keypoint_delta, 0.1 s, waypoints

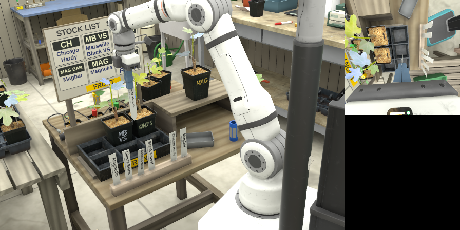R -186 511 1253, 0 100 0, 55 0 -84, 0. Base. Camera 822, -3 45 89, 100 7 0

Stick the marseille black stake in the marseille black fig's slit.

R446508553495499507500500500 B501500500
